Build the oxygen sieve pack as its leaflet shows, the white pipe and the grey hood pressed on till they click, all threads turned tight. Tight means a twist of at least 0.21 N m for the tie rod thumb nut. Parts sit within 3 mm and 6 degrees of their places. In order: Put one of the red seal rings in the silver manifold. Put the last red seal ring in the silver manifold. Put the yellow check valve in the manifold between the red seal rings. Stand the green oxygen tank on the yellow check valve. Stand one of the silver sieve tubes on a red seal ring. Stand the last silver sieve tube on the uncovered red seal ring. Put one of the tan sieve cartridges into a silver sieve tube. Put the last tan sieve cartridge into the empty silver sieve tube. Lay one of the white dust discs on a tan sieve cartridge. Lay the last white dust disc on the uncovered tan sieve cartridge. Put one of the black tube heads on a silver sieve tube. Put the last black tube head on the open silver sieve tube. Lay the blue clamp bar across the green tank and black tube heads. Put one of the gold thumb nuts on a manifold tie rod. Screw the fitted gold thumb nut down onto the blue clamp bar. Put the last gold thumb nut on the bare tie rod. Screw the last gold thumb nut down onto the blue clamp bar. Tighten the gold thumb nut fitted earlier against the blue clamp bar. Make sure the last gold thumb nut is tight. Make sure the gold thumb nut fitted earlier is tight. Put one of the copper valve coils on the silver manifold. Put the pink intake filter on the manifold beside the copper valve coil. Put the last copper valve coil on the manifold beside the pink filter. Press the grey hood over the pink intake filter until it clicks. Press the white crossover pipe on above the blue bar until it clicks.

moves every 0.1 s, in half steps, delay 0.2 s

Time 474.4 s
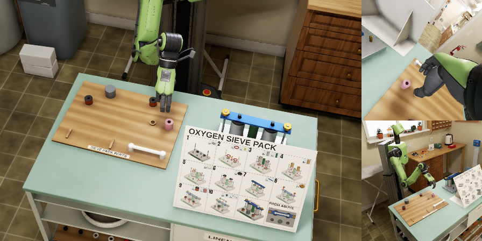C551 R498843546496600500484500401045t515517625i524578626m506577626r490540566e473846615

R483532536502500505500t501514497i499492498m500492498r500500498
R483532536t500503500i500497500m500498500r500500501
R483530536501500503500t500497501i500501501m500502501r500500501
R483530538501500503500
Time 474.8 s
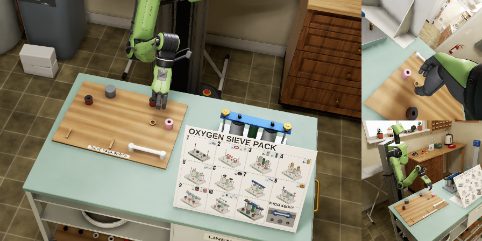C551 R494850553493600501484500401031t515525623i523571624m506571624r490540565e467850624

R483530538501500503500i500502500
R481528537501500503500
R481526537501502503500
R482522540
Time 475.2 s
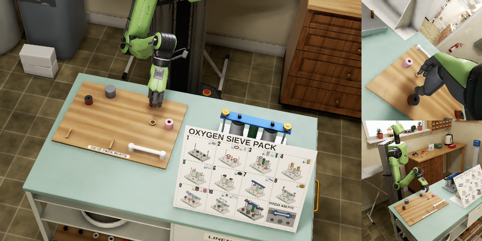C551 R490857561491600501484500401039t515520625i524574626m506574625r490540566e460851634

R483516538501504503500
R488508523
hold
hold
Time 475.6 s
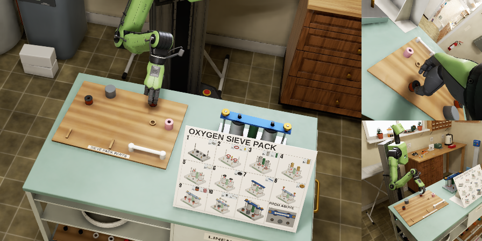C551 R486861569490599502482500402040t515520625i524574625m506574625r490540566e454851641

hold
R500516500500498500500
R497534501500496500500
R497540501500494500500
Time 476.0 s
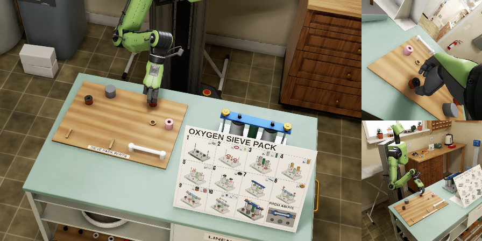C551 R486861569490599502482500402040t515520625i524574625m506574625r490540566e454851642

R498536499500494500500
R501522498500496500500
hold
R502500501
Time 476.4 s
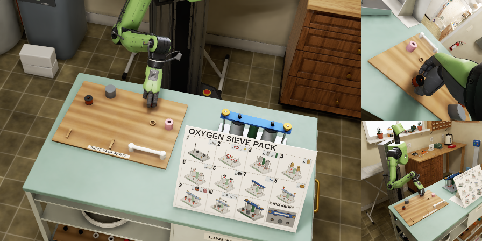C551 R485869569489599502486500401040t515520625i524574625m506574625r490540566e453851646

hold
Rt500505500i500496500m500495500
R500500500t500506500i500495500
Rt500506500i500495500m500495500
Rt500505500i500495500m500495500
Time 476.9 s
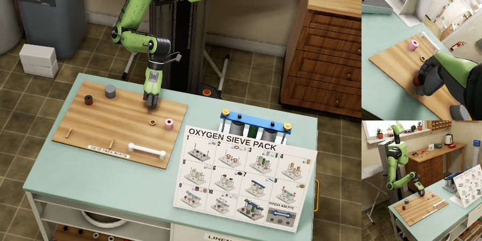C551 R486869569490599502486500401035t515522625i524572625m506572626r490540566e453851647

Rt500505500i500495500m500495500
Rt500505500i500495500m500495500
Rt500502499i500499499m500499499
Rt500508498i499497499m500497499r500500499
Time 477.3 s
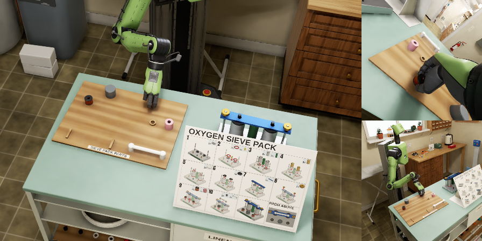C551 R486869569490599502486500401025t515527625i524567626m506566626r490540566e453851646

Rt501513496i499494498m500495497r500500497
Rt501516495i499492498m500493497
Rt501514496r500500497
Rt501514496r500500497
Rr500500497
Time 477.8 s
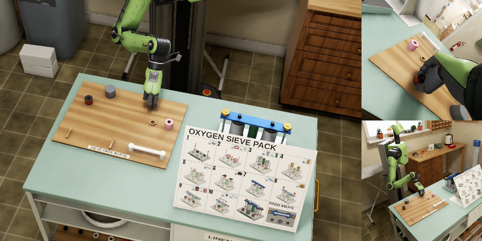C551 R486869569490599502486500401023t515529624i524567625m506565625r490540563e453851647

Ri499492498r500500497
hold
R503496499r500501497
R507476494
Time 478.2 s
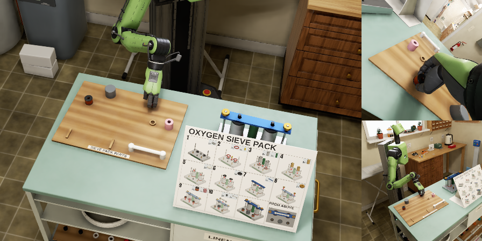C551 R486869569490599502486500401023t515529624i524567625m506565625r490540560e453851647

R516454487
R539444468500490500500r500501499
R561446449500478500500
R575454437500470500500
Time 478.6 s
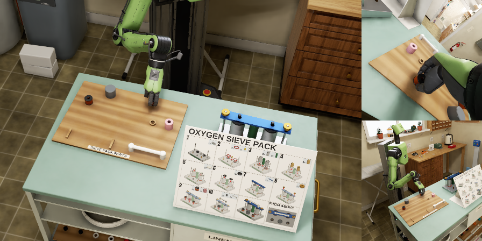C551 R488863567490599501487500401023t515529624i524567625m506565625r490541557e459852639

R581460433500466500500r499501499
R581466433500466500500
R581470433498468499500
R581474431498470499500
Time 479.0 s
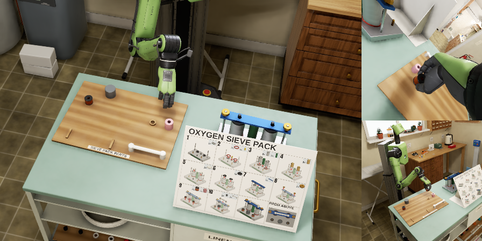C551 R504854554489599500509501400023t515529624i524567625m506565625r490543556e479852624

R584476430498470499500
R584478430498472499500
R583482432500474500500
R583486432500476500500
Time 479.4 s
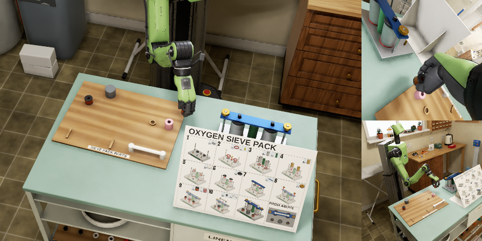C551 R521848539490599497531500405023t515529624i524567625m506565625r489543556e496846613

R584490430498478499500
R583496432498482499500
R580504435499484497500
R573514441498486499500
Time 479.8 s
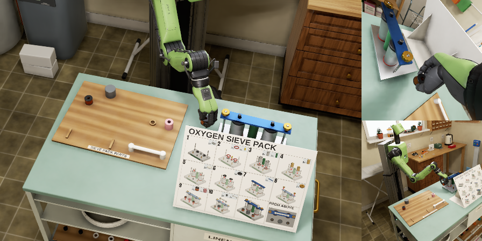C551 R538846525490599496547501412023t515529624i524567625m506565625r489543556e509835603

R562524447498490499500
R545536462498494499500
R527540476
R513530490498500499500
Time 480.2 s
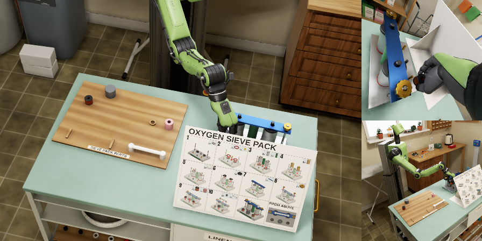C551 R553849513491599495555501417023t515529624i524567625m506565625r489543556e516825597

hold
hold
hold
R500500500500500500500
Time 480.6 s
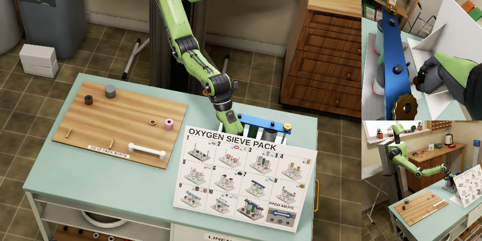C551 R556854511491599494556500417023t515529624i524567625m506565625r489543556e516825596

hold
R500500500500502500500
R500504500501504498500
R498508499501506496500
R498512499503506497500
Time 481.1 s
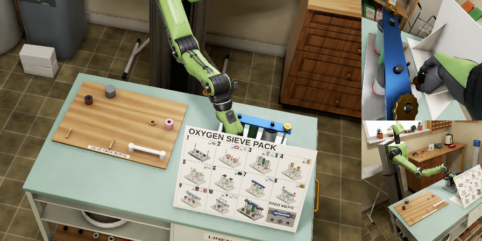C551 R556854511492599494556500417023t515529624i524567625m506565625r489543556e516825596

R500516500503506497500
R500520500
R499526502
R500528500
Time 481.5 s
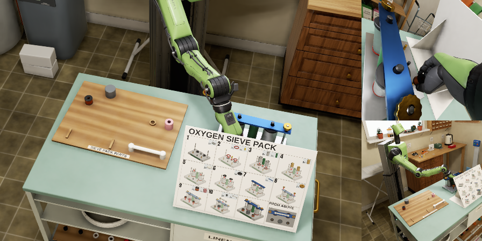C551 R556857511494600497552500415023t515529624i524567625m506565625r489543556e516826597

R500526500
R500522500
R500516500t502514497i498491498
hold
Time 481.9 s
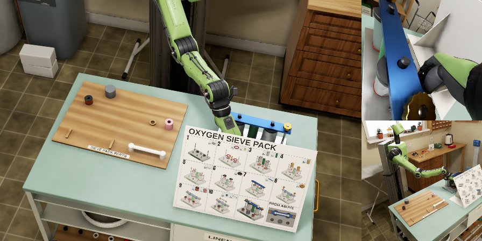C551 R556863511494600497552500415023t515529624i524567625m506565625r489543556e515827598

hold
hold
hold
hold
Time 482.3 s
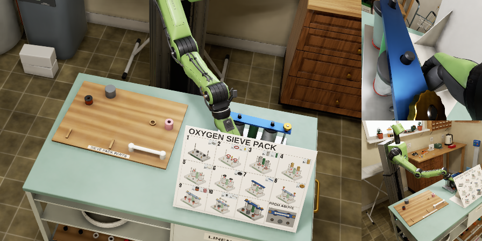C551 R556864511494600497552500415023t516528625i523567626m506565625r489543556e515827598

hold
hold
R498498499
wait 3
R500500500t500507498i500496499m500497499
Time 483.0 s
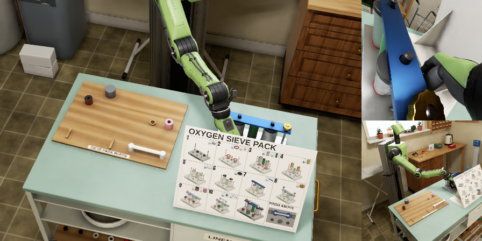C551 R555864511494600497552501415023t516528625i523567626m506565625r489543556e515827598

Rt500501500i500499500m500499500
Rt500499500i500502500m500502500
Rt500498500i500503500m500503500
Rt500497500i500504500m500504500
Rt500494500i500505500m500505500r500499502
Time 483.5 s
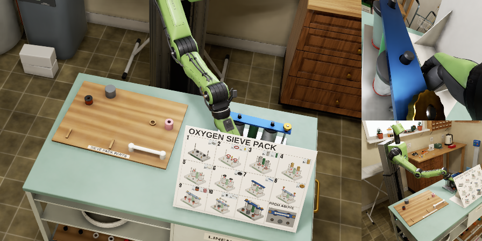C551 R555864511494600497552500415027t516526625i524569626m506567625r489543556e515827598

Ri500502500r501498506
Rt499497500r501497507
Rr500498506
Rr500500504
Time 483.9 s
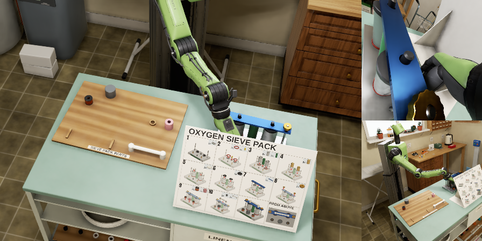C551 R555864511494600497552500414037t516521625i524573626m506572625r490541561e515827598

Rt500501499r500500503
hold
hold
hold
R500476500t500497500i500502499m500503500
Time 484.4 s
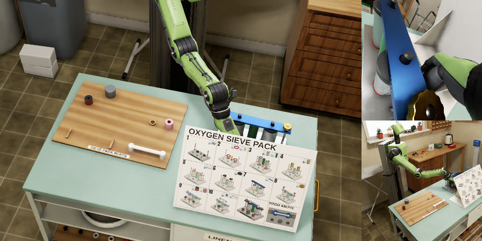C551 R555864511494600497552500415036t515522624i524572626m506572625r490540566e515827598

R497450503
R483430510500502500500i500502500
R466432521500504500500
R445450530499508502500
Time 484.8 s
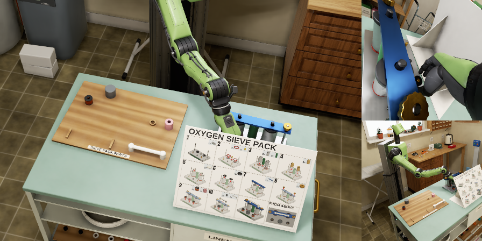C551 R554856511494600496551500414040t515519624i524574625m506575625r490540566e515826597

R429476538499510504500
R419498545498510506500
R415510550497510507500
R413518551499512508500
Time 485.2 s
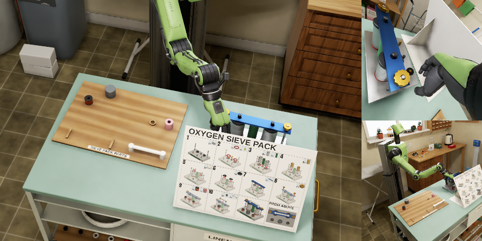C551 R540849519491599495546499411041t515519624i524575625m506575625r490540566e508834602

R412524549498512510500
R414528547498514510500
R414528547497516507500
R416526548497518507500
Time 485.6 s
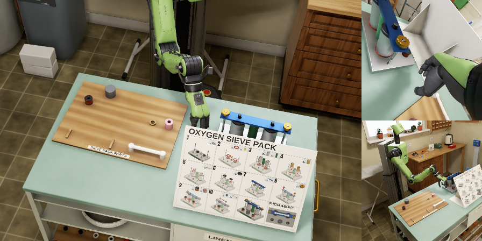C551 R522853529485599494538500407041t515519624i524575625m506575625r490540566e495844610

R419524545500518506500
R431520537500518504500
R446512528501518503500
R470504516
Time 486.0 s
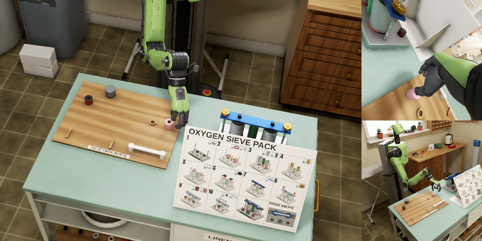C551 R506858538480598494525499403041t515519624i524575625m506575625r490540566e481850619

hold
hold
hold
R498516499
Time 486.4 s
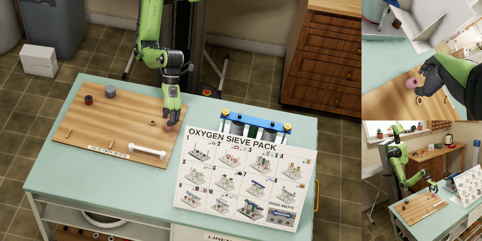C551 R502859540480598496521500402041t515519624i524575625m506575625r490540566e477850621

R498532499500498500500
R499538502
R502534501500498500500
R502522501500498500500
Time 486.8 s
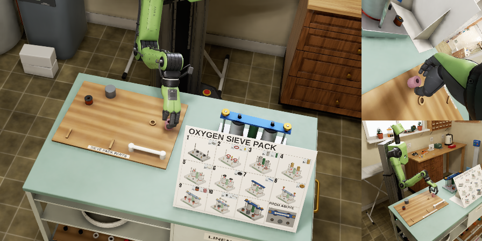C551 R502864540480598496522500402041t515519624i524575625m506575625r490540566e477851623

hold
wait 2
Rt500505500i500495500m500495500
R500500500
Ri500495500m500495500
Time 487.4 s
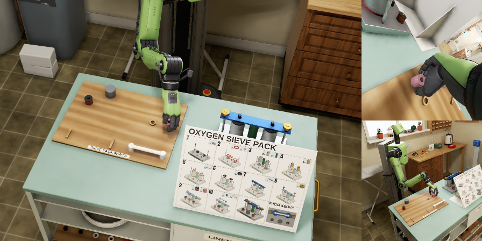C551 R502867540480598495523500403041t515519624i524574625m506575625r490540566e477852625

Rt500504500i500495500m500495500
Ri500495500m500495500
Rt500498500i500499500m500495500
Rt500502500i500498500m500499500
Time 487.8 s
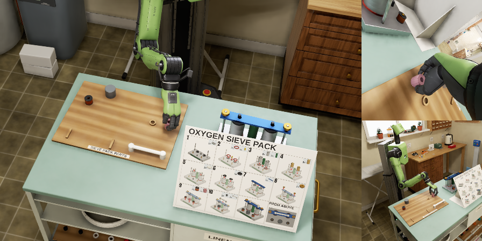C551 R502867540480598495523500403029t515524624i524568626m506568625r490540566e476852625

Rt501509498i499496499m500498499r500500499
Rt501515497i499494498m500497498r500500497
Rt501511498i499495499
Ri499494498m500495498r500500497
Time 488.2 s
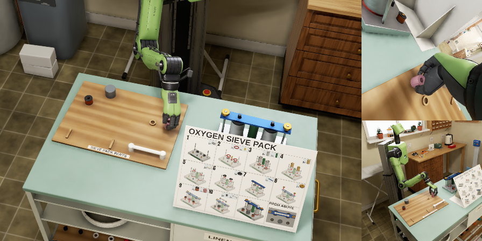C551 R502867540480598495523500403028t515524624i524567626m506567625r490540565e476852625

Rt501510498r500500497
Ri499493499
Rt501511498i500493499r500500497
hold
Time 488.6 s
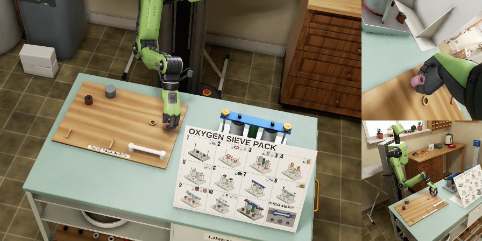C551 R502867540480598495523500403027t515525624i523567625m506566625r490540561e476852625

R500486500t501512497r500501497
R502460501500502500500
R519440490500498500500t501513497
R548436476500486500500i498493498r500501499
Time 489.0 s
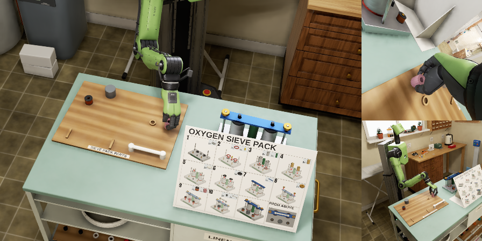C551 R502865541479598495522500403027t515525624i524566626m506566625r490541558e477851623

R572444464500474500500m500494499
R585454459500470500500
R593464457500468500500t501513497i499492498m500494498r500501499
R595470456500468500500t501514497
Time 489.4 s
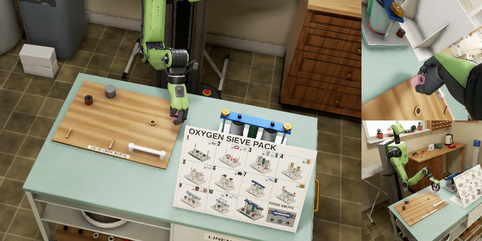C551 R513852535480598493534500406026t515525624i524567626m506566625r490542557e490846613

R596476454500470500500
R598480455498472499500
R598484453498474499500
R598488453498476499500
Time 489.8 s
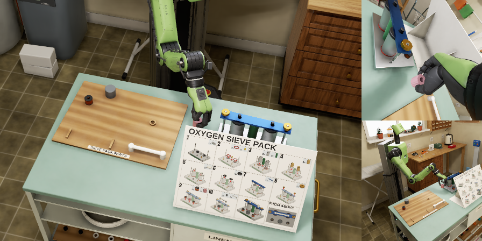C551 R532846525482598489554501416026t515525624i524567626m506566625r490543556e506838605

R596494454499480497500
R593498457499482497500
R585504461500484500500
R576510466498488499500
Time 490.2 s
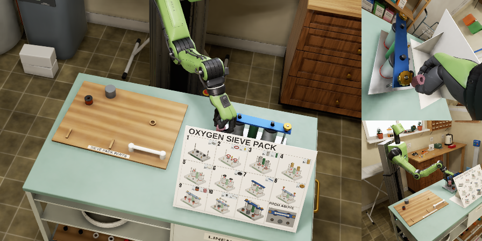C551 R553844516484598486567500426026t515525624i524567626m506566625r490543556e517826598

R568518471498490499500
R556526473498494499500
R543534478499496497500
R529540488
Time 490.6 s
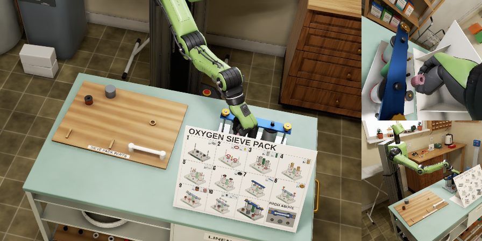C551 R568847508485598485574501433026t515525624i524567626m506566625r490543556e524813593

R515534495
R505518498
hold
R500500500500500500500
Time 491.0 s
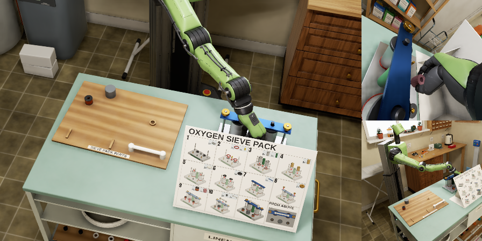C551 R574854506486598485575500434026t515525624i524567626m506566625r490543556e526810591

hold
hold
R498504499501502498500
R499508497501504498500
R499514497503506497500
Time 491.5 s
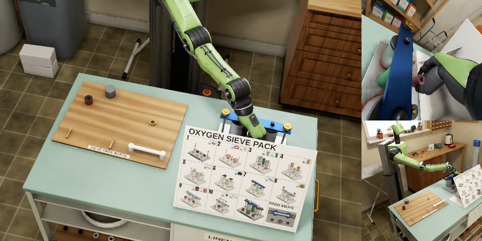C551 R574854506487598485574500433026t515525624i524567626m506566625r490543556e525810591

R501516496
R501520498
R500524500500502500500t502514497
R499524502
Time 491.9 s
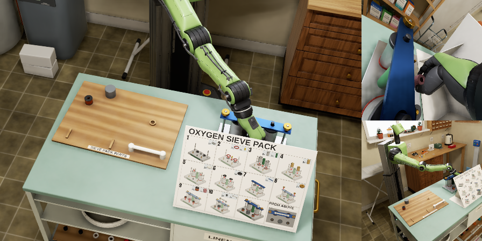C551 R574858505487598486573500431026t515525624i524567626m506566625r490543556e525808590

R500520500
hold
hold
R500500500
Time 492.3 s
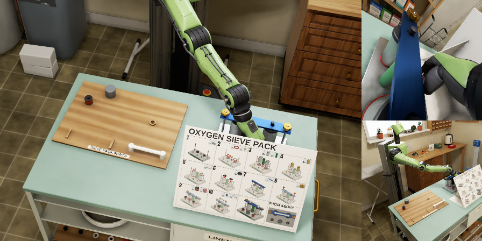C551 R574862505487598487572500431026t516525624i524567626m506566625r490543556e525808590

hold
hold
Rt501511497i499494498m500496498
Rt500504499i500498499m500499499
Rt500499500i500501500m500501500
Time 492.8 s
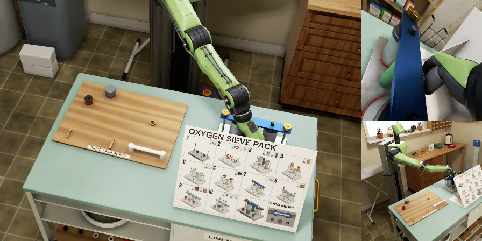C551 R574862505487598487572500431026t516525624i524567626m506566625r490543556e525808590

Rt500498500i500502500m500502500
Rt500497500i500503500m500503500
Rt500496500i500504500m500504500
Rt500497500i500504500m500504500r500499502
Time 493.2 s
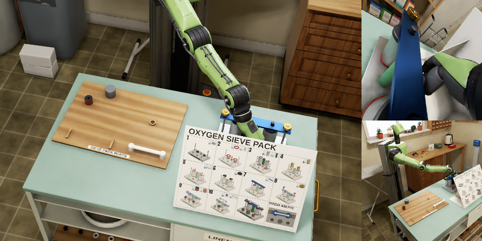C551 R574862505487598487572500431031t515523624i524569625m507569625r490543556e525808590

Rt500499500r500499505
R500494500r500499505
R500472500500500500500t500501500r500499506
R500446500r500499505
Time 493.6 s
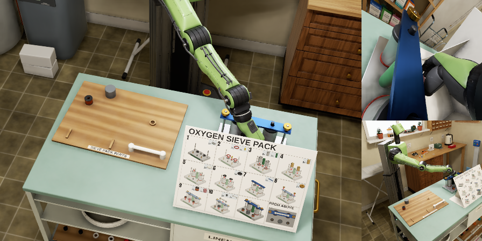C551 R574861505487598486572500431038t515520624i524573626m507572625r490541560e525808590

R502418501r500499504
R501398503
R499388502r500500501
R500388500
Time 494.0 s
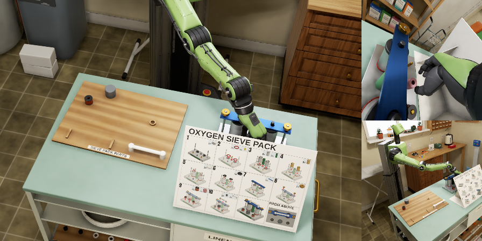C551 R574846505488598486572499431037t515521624i524573626m507573625r490540565e526807590

R500388500
R502390501
R502388501500502500500
R500392500500504500500
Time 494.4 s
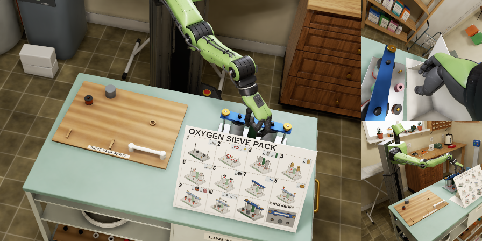C551 R574822505487598486572499431037t515521624i524573626m507573625r490540566e527797587

R500404500
R500426500502502501500
R500458500502502501500
hold
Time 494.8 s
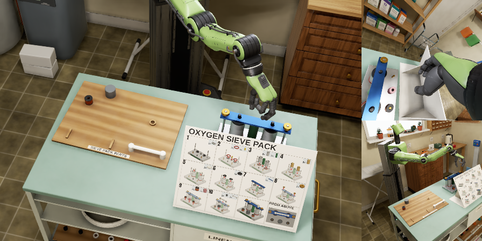C551 R574802505487598487571500429037t515521624i524573626m507573625r490540566e528783585

R500500500
hold
B500500499
B500500494
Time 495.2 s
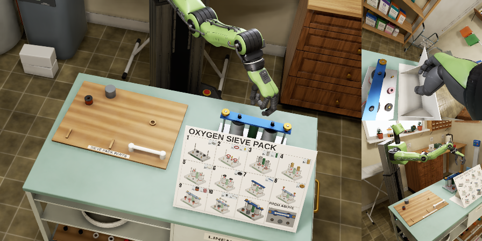C551 R574800505487598487570500429037t515521624i524573626m507573625r490540566e528781585

B500500484
B500500471
R496500500 B500500460
B500500450
